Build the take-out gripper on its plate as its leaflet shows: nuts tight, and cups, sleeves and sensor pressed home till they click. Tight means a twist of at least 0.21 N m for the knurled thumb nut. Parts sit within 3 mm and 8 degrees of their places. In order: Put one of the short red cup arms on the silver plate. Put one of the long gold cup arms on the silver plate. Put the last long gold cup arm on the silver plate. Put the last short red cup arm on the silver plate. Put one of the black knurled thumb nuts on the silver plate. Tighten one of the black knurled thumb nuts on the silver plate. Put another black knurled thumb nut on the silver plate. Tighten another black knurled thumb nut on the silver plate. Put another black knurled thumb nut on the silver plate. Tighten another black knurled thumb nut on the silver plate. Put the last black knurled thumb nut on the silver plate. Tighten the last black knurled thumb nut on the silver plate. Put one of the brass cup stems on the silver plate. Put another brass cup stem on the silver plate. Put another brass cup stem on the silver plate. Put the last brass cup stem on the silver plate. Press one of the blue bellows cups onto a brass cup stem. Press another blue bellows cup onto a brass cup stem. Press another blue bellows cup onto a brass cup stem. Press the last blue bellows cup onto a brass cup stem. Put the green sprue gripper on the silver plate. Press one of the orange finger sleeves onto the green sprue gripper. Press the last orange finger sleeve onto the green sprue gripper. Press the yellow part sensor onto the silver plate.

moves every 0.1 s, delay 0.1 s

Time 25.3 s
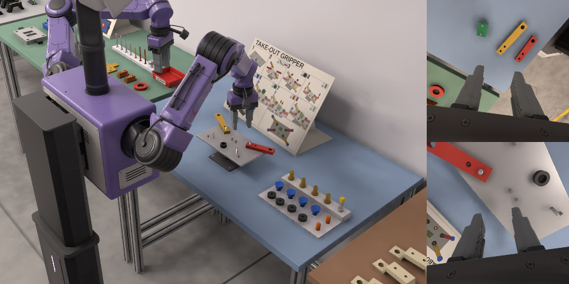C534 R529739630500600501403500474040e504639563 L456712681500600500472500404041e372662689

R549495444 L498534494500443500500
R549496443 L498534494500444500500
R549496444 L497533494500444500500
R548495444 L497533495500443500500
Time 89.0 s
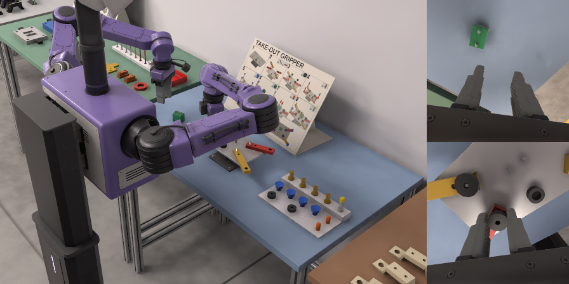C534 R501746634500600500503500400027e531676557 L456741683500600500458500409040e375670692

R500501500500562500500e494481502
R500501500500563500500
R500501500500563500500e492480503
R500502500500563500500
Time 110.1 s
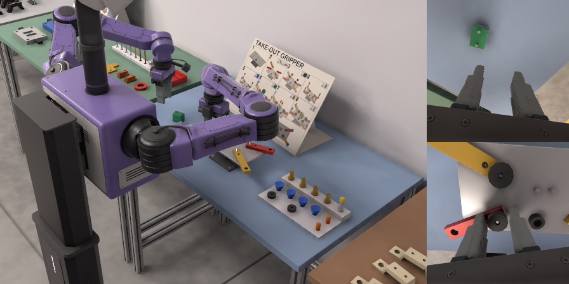C534 R501747634500600500591500458034e533688556 L457741683500600500458500409040e374670692

R500500500500438500500e500521500
R500500500500438500500
R499500500500441500500e499521500
R500500500500460500500
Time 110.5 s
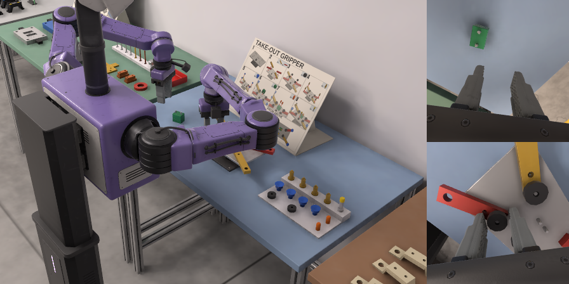C534 R502747634500600500593500537034e533695556 L457741683500600500458500409040e374670692

R500500500500481500500
hold
hold
hold
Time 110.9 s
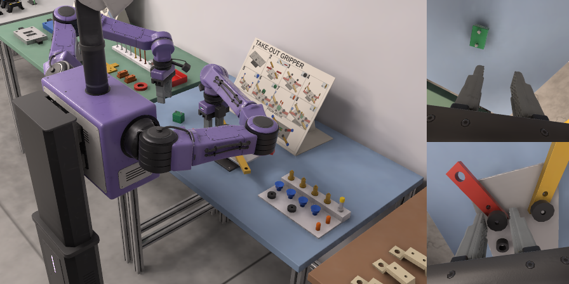C534 R502747634500600500580500560034e532697556 L457741683500600500458500409040e375670692

R499500500500511500466
R499500500500524500500
R500500500501540500500e501489499
R500500500500551500500
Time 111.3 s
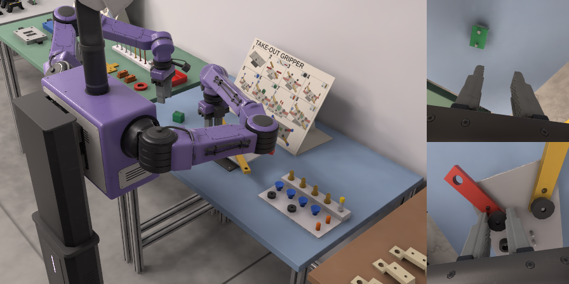C534 R501747634500600500590500543025e533694556 L457741683500600500458500409040e375670692

R500500500500557500500e501484500
R500500500500559500500
R500500500500560500500e499481501
R500500500500560500500
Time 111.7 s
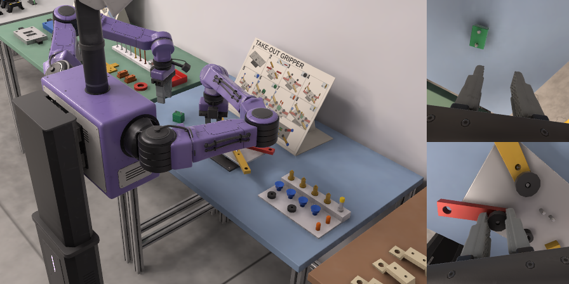C534 R501747634500600500596500472025e533687556 L457741683500600500458500409040e375669692

R500500500500560500500e498482501
R500500500500560500500
R500500500500560500500e497482501
R500500500500560500500
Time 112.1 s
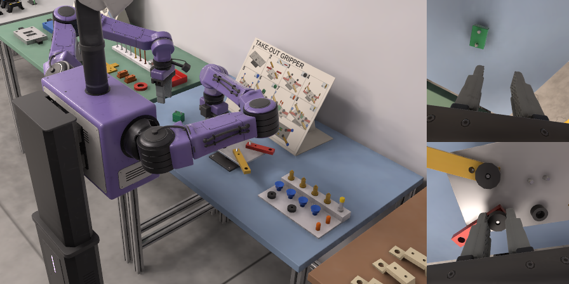C534 R501747634500600500548500413025e532680557 L457741683500600500458500409040e375670692

R500500500500560500500e496482501
R500500500500560500500
R500500500500560500500e494482503
R500500500500560500500
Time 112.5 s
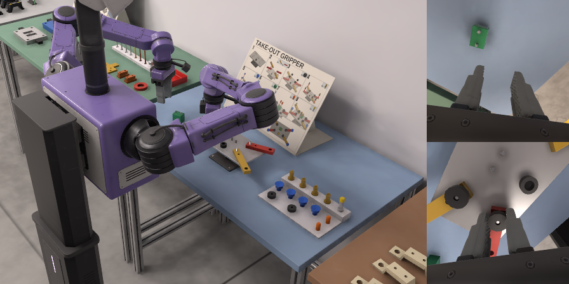C534 R501747634500600500473500404025e530673558 L457741683500600500458500409040e375670692

R500500500500560500500e492481504
R500500500499560500500
R500500500499560500500e490480504
R500500500500560500500
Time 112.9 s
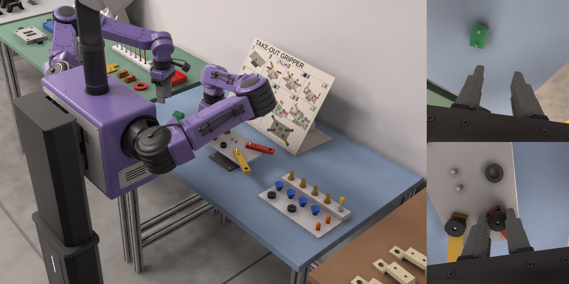C534 R501747634500600500413500450025e526665559 L457741683500600500458500409040e375670692

R500500500500559500500e489480503
R500500500500559500500
R500500500500560500500e486480505
R500500500500560500500
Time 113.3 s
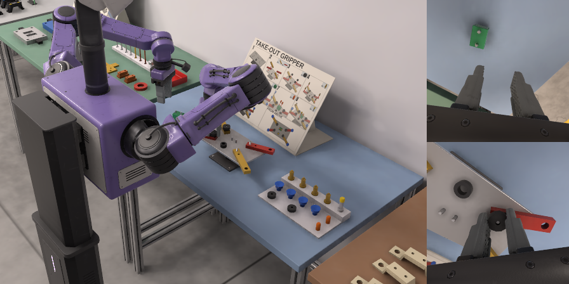C534 R501747634500600500403500525025e521657561 L457741683500600500458500409040e375670692

R500500500500560500500
R500500500500560500500e481480506
R500500500500560500500
R500500500500559500500
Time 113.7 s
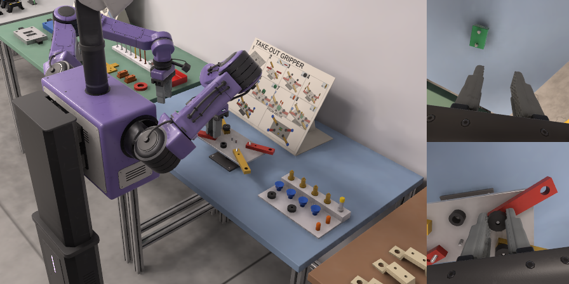C534 R501747634500600500449500586025e514649563 L457741683500600500458500409040e375670692

R500500500500559500500e476481508
R500500500500560500500
R500500500500560500500e474484509
R500500500500556500500
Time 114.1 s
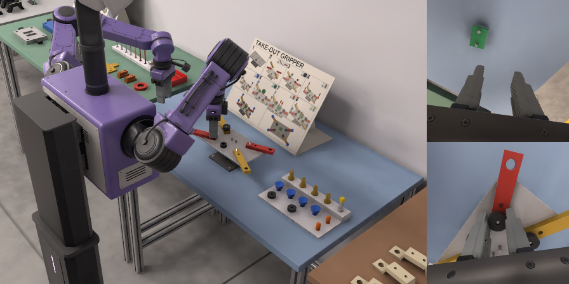C534 R501747634500600500524500597025e505642567 L457741683500600500458500409040e375670692

R500500500500539500500
hold
hold
hold
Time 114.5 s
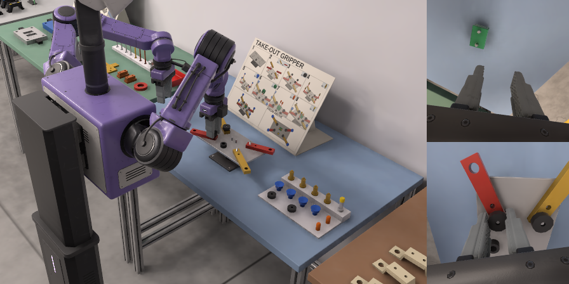C534 R501747634500600500562500579025e500640568 L457741683500600500458500409040e375670692

R500500500500501500513
hold
hold
hold
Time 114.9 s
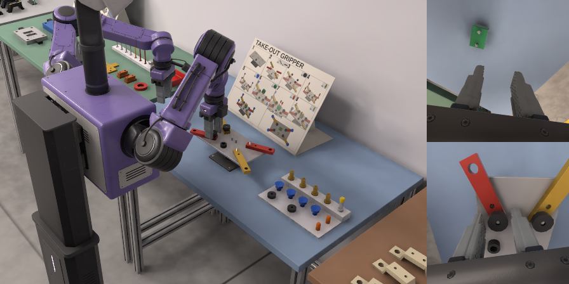C534 R501747634500600500562500578038e500640568 L457741683500600500458500409040e375670692

R500499500
R500492500
R502484497500498500500e503495490
R512477485500485500500e513492475
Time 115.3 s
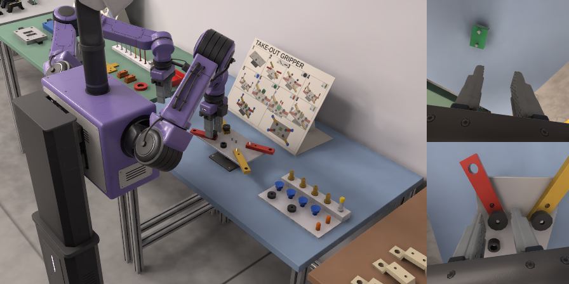C534 R502745634500600500562500578038e500639567 L457741683500600500458500409040e375670692

R523477471500471500500e526494461
R533486459500458500500e536500451
R538497452500451500500e541509447
R540505449499448500500e541517444
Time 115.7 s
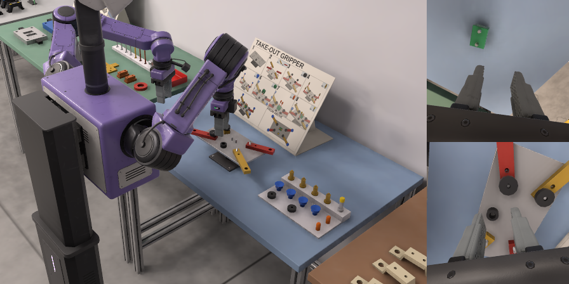C534 R512739621500600501520499598038e511638550 L457741683501600500458500409040e374670692

R540508449499447499500e538523442
R540508449499447499500e533527440
R540508449499446499500e527531438
R540508448499446500500e521535438
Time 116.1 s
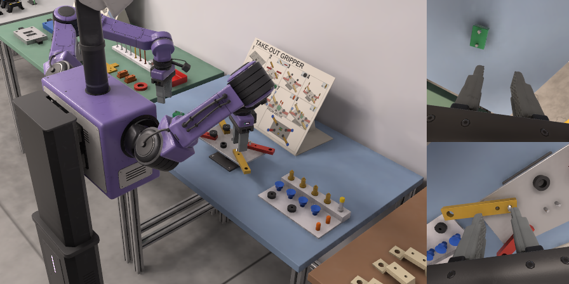C534 R526741602500600501454499589038e524648527 L457741683501600500458500409040e374670692

R540509448499447500500e514538438
R540511448499447500500e508541441
R539517450499449499500e503543446
R532529458499456499500e502541460
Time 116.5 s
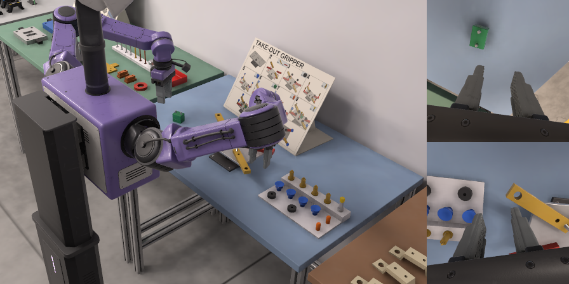C534 R540745583499600501408499540038e527663504 L457741683501600500458500409040e374670692

R524539468499467499500
R514536481499481500500
R506524492
R501511499499498499500
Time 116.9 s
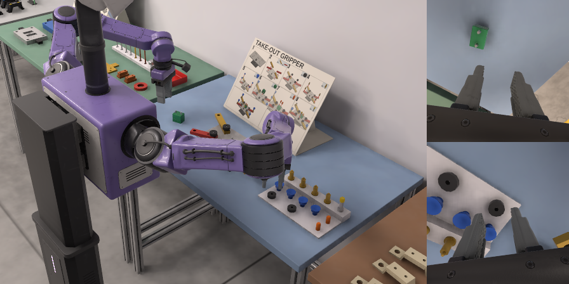C534 R547757574499600500401499510038e528672498 L457741683500600500458500409040e374670692

hold
hold
hold
hold
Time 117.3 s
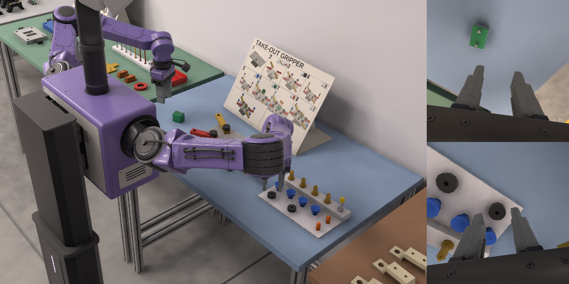C534 R547758574500600500400500510038e528672498 L457741683500600500458500409040e374670692

R501508500
R501515500
R501520500
R500518500
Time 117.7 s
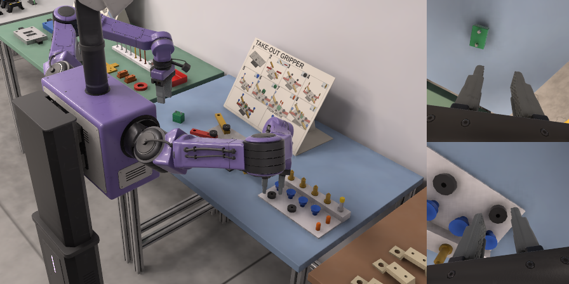C534 R547763574500600500400500510038e529673500 L457741683500600500458500409040e374670692

R500512500
hold
hold
hold
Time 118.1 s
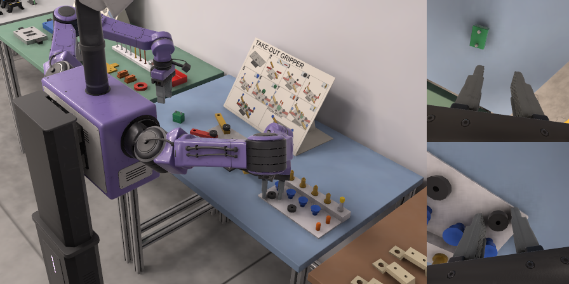C534 R547766574500600500400500510038e530673501 L457741683500600500458500409040e375670692

R500500500500499500462
hold
hold
hold
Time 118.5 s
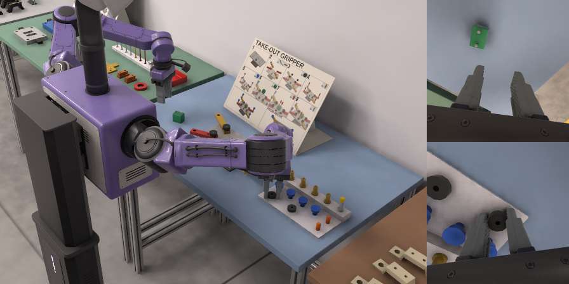C534 R547766574500600500400500509027e530673501 L457741683500600500458500409040e374670692

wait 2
R500498500
R500494500
R500490500
R499487501500498500500
R498484505500487500500e499500498
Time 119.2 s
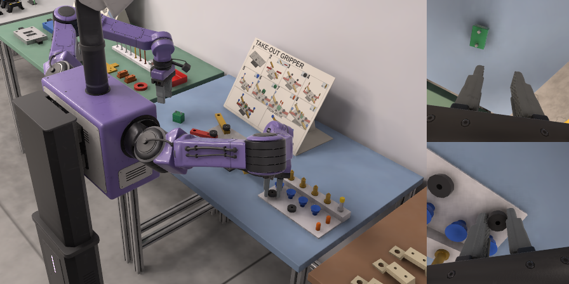C534 R547763574500600500400500508027e529673500 L457741683500600500458500409040e375670692

R496478512500470500500e500497501
R494476518500456500500e502496508
R493479521500449500500e504495514
R492484522500447500500e505496516
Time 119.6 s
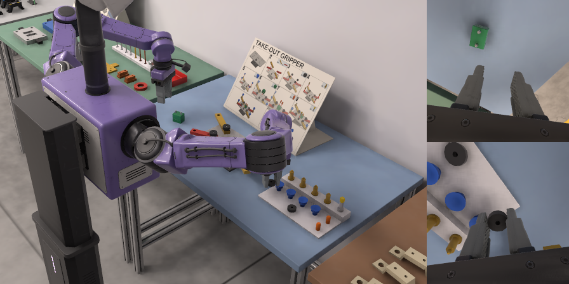C534 R545755580500600500408500461027e530671503 L457741683500600500458500409040e375670692

R492487522500446501500e505497516
R492488522500446500500e505498517
R492489522500445500500e505499517
R493490522501445500500e505501518
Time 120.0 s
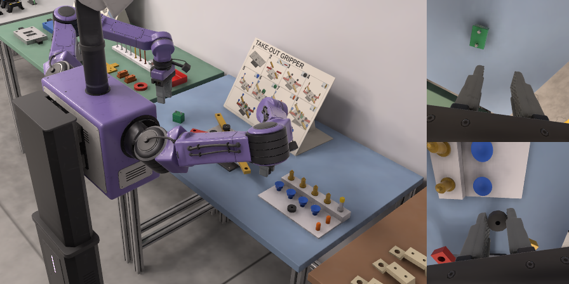C534 R542750588500600499455500410027e532670509 L457741683500600500458500409040e375670692

R493490522500445500500e505502517
R492490522500446500500
R492490522500446500500
R492491522501445501500
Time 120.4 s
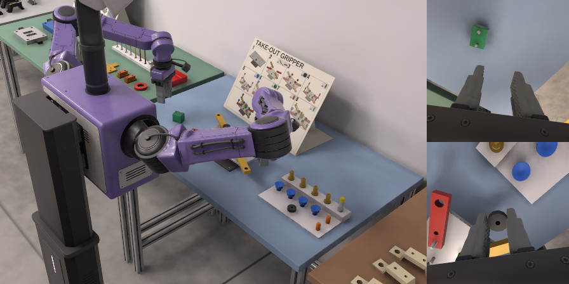C534 R540746597500600499524499403027e534670516 L457741683500600500458500409040e375669692

R493491522501445500500
R493490522501445500500e503505517
R492490522500446500500e503506518
R492491521500446500500e503507518
